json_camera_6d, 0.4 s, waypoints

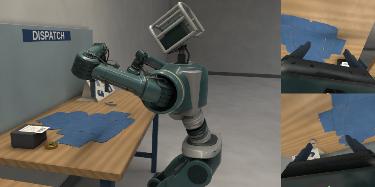R -80 -55 1595, -41 83 37, -40 19 -89, 110. L -200 -7 1236, -2 97 23, -40 20 -90, 110. Base. Camera 515, 2 -97 -23
{"right": {"position": [-0.080, -0.055, 1.595], "rotation": [0.816, 0.519, -0.256, -0.404, 0.193, -0.894], "gripper": 0.110}, "left": {"position": [-0.200, -0.007, 1.236], "rotation": [0.917, 0.107, -0.384, -0.398, 0.200, -0.895], "gripper": 0.110}, "base": [0.000, 0.000, 0.000]}

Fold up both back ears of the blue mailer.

{"right": {"position": [-0.079, -0.056, 1.594], "rotation": [0.814, 0.521, -0.255, -0.404, 0.193, -0.894], "gripper": 0.110}, "left": {"position": [-0.199, -0.007, 1.235], "rotation": [0.917, 0.110, -0.383, -0.398, 0.200, -0.895], "gripper": 0.110}, "base": [0.018, -0.009, 0.003]}
